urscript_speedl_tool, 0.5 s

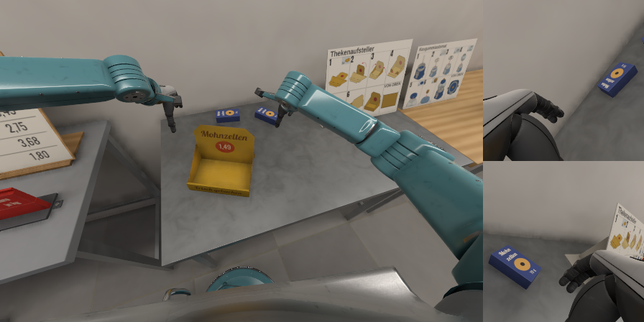R 156 386 495, -8 98 18, 59 -10 80, 64, tips 15 7 124, 21 86 125, 4 86 125. L -222 345 452, 0 99 11, 5 11 -99, 96, tips 15 12 123, 21 -104 125, 4 -106 125. Base. Camera 498, 0 80 60, 100 0 0

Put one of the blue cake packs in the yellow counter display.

speedl(in_tool([0.000, 0.000, 0.000, 0.00, 0.00, 0.00]), a=5) # right
rq_move(84) # right
set_thumb([0.000, 0.000, 0.000]) # right
set_index([0.000, 0.000, 0.000]) # right
set_middle([0.000, 0.000, 0.000]) # right
speedl(in_tool([0.000, 0.000, 0.000, 0.00, 0.00, 0.00]), a=5) # left
rq_move(0) # left
set_thumb([0.000, 0.000, 0.000]) # left
set_index([0.000, 0.000, 0.000]) # left
set_middle([0.000, 0.000, 0.000]) # left
set_base([0.128, -0.218, 0.078])
